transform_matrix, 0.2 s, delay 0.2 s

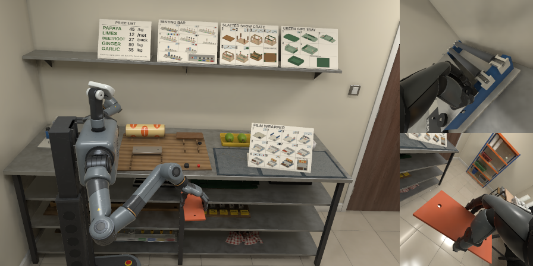R 487 -304 201, -1 0 -100, 100 -1 -1, 84, tips 17 -3 124, 28 97 125, 6 97 125, -17 98 122. L -73 854 100, -2 -1 -100, 94 -33 -2, 20, tips 17 -28 124, 25 -64 125, 6 -65 124, -14 -43 56. Base. Camera 286 -1459 1131, 16 89 -43, 99 -15 6
right matrix: 0.015 1.000 -0.006 0.487 1.000 -0.015 -0.002 -0.304 -0.002 -0.006 -1.000 0.201; gripper: 0.084; thumb: 0.017 -0.003 0.124; index: 0.028 0.097 0.125; middle: 0.006 0.097 0.125; ring: -0.017 0.098 0.122
left matrix: 0.327 0.945 -0.023 -0.073 0.945 -0.328 -0.010 0.854 -0.017 -0.018 -1.000 0.100; gripper: 0.020; thumb: 0.017 -0.028 0.124; index: 0.025 -0.064 0.125; middle: 0.006 -0.065 0.124; ring: -0.014 -0.043 0.056
base: 0.000 0.000 0.000

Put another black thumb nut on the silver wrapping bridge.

right matrix: 0.015 1.000 -0.005 0.487 1.000 -0.015 -0.002 -0.303 -0.002 -0.005 -1.000 0.202; gripper: 0.070; thumb: 0.018 0.030 0.125; index: 0.033 0.078 0.127; middle: 0.002 0.086 0.125; ring: -0.023 0.092 0.123
left matrix: 0.781 0.624 -0.022 -0.071 0.624 -0.781 -0.005 0.853 -0.020 -0.010 -1.000 0.099; gripper: 0.004; thumb: 0.020 -0.060 0.110; index: 0.024 -0.048 0.119; middle: 0.006 -0.048 0.116
base: 0.000 0.000 -0.001
